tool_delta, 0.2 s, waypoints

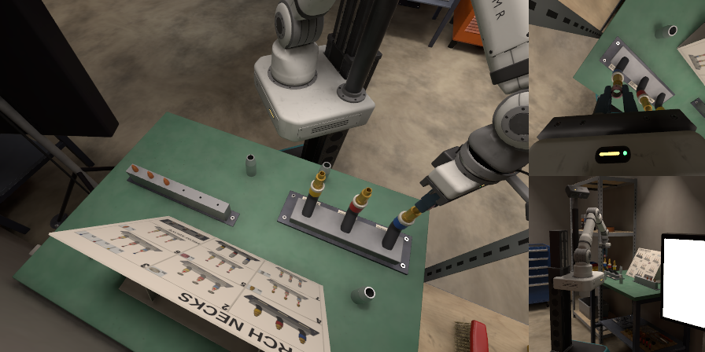R 315 414 205, -1 100 0, -92 0 -38, 19. Base. Camera 609, 1 84 54, 100 -1 0

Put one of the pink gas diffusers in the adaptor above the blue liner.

R498501504500500500481 B500500500
